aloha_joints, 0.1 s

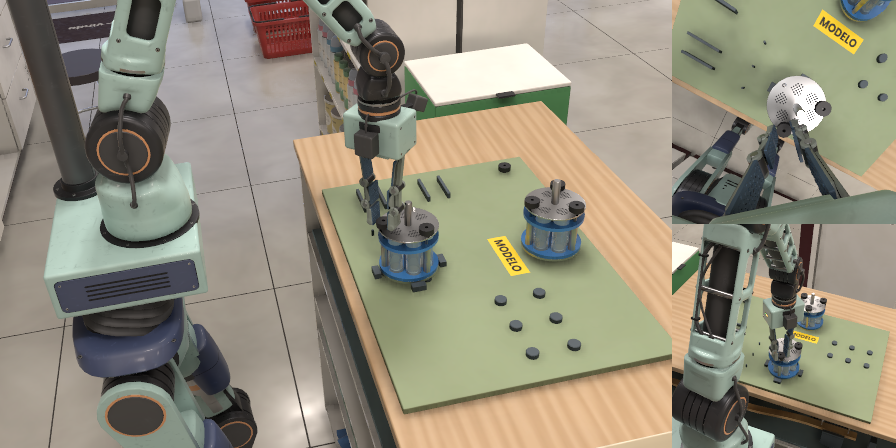R joints 8 15 6 128 -3 37 -45, 392 -15 134, 0 0 -100, 71 -70 0, 25. Torso joints 437. Base. Camera 148 -1032 832, 13 82 -56, 98 -20 -7
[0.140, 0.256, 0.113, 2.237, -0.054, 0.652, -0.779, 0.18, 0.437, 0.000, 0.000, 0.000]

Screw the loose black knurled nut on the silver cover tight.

[0.124, 0.257, 0.096, 2.235, -0.047, 0.653, -0.706, 0.10, 0.437, 0.000, 0.000, 0.000]
